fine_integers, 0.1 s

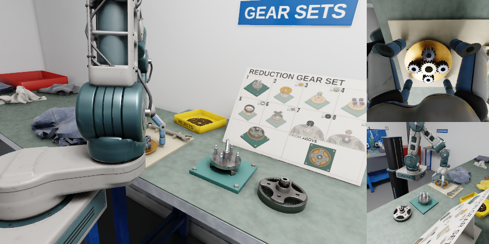R 403 -82 34, 0 0 -100, 34 -94 0, 137, tips 0 -78 158, 78 0 158, 0 78 158, -77 0 157. Base. Camera -241 -349 371, 92 17 -36, 20 -98 4
40251,-8160,3397,30926,5495,-69,13667,0,-7796,15758,7786,0,15760,0,7771,15751,-7747,0,15734,0,0,0

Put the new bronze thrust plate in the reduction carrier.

40206,-8220,3153,30924,5494,-39,13656,0,-7870,15687,7779,0,15767,0,7764,15758,-7741,0,15741,-4,0,6
